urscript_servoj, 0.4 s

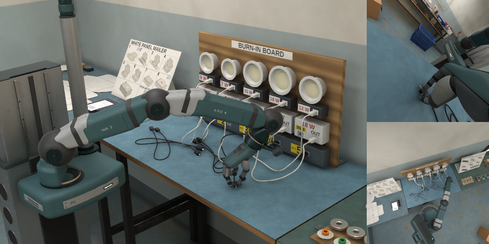R joints -48 63 46 109 167, 435 405 15, -12 7 -99, -52 -85 0, 4, tips 15 33 124, 16 59 125, 6 44 71. Torso joints 473. Base. Camera 1330 -669 802, -67 64 -38, 71 71 -5
servoj([-0.8357, 1.0917, 0.8013, 1.9099, 2.9116])
rq_move(244)
set_thumb([0.015, 0.033, 0.124])
set_index([0.016, 0.059, 0.125])
set_middle([0.006, 0.044, 0.071])
set_torso([0.473])
set_base([0.000, 0.000, 0.0000])

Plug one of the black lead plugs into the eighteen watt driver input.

servoj([-0.8156, 0.9873, 0.9055, 1.9103, 2.9095])
rq_move(255)
set_thumb([0.017, 0.043, 0.122])
set_index([0.017, 0.050, 0.123])
set_middle([0.006, 0.044, 0.066])
set_base([0.000, 0.000, -0.0001])
